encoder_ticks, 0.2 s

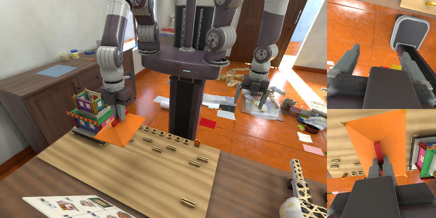R joints -14 35 27 74 0 43 11, 512 -73 1000, 2 0 -100, 6 -100 0, 11. L joints 61 0 44 127 1 8 -62, 165 376 983, 1 1 -100, 0 -100 -1, 94. Torso joints 797. Base. Camera 893 280 1384, -75 -33 -58, -41 91 1
1886,2445,2356,2890,2046,2535,2170,11,2742,2047,2552,3494,2064,2141,1338,94,797,0,0,2048

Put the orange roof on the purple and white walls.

1942,2346,2358,2963,2044,2567,1961,0,2741,2045,2552,3495,2065,2140,1337,94,797,0,0,2048
